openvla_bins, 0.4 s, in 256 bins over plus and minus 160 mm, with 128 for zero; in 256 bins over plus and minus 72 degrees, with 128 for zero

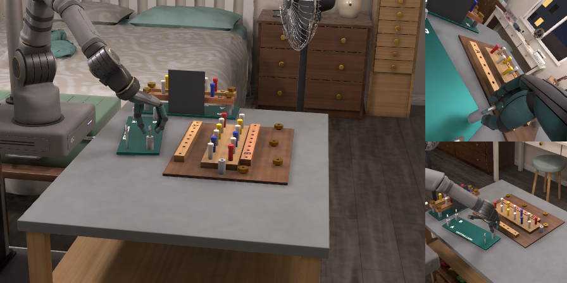R -159 -33 1822, 3 93 36, 95 -15 29, 21, tips 13 22 105, 18 56 105, 3 54 106. Base. Camera 662, 2 -94 -34

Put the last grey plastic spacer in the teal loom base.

176 128 87 127 148 138 97 128 128 128 128 127 128 129 127 128 128 128 128
